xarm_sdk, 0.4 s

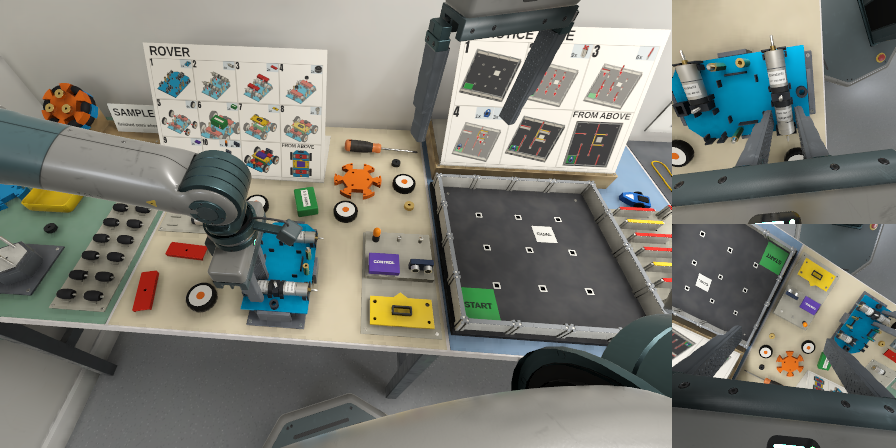R 433 -294 326, 0 0 -100, 0 100 0, 128. L 412 45 54, 0 0 -100, -94 34 0, 34. Base. Camera 126 -22 587, 57 -16 -80, -27 -96 0
right.set_servo_cartesian([433.0, -294.0, 326.3, 179.9, -0.1, -180.0])
right.set_gripper_position(850)
left.set_servo_cartesian([411.9, 45.1, 54.1, 179.8, 0.1, -110.1])
left.set_gripper_position(223)
base.move(0.0, 0.0, 0.0)

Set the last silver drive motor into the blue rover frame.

right.set_servo_cartesian([432.9, -293.8, 326.5, 179.9, -0.1, -180.0])
left.set_servo_cartesian([411.8, 44.6, 66.8, 179.9, 0.1, -110.1])
base.move(0.0, -0.1, 0.0)
